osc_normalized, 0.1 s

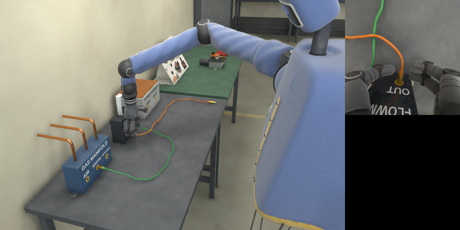R 811 -375 57, -1 0 -100, -10 100 0, 34, tips 0 -29 159, 15 27 160, -15 27 160. Base. Camera 181 858 900, 28 -83 -48, -95 -30 -3

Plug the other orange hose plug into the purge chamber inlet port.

[-0.111, -0.074, 0.048, -0.005, -0.007, -0.165, 0.57, 0.000, 0.000, 0.000, 0.000, 0.000, 0.000, 0.000, 0.000, 0.000, 0.000, -0.001, -0.001]
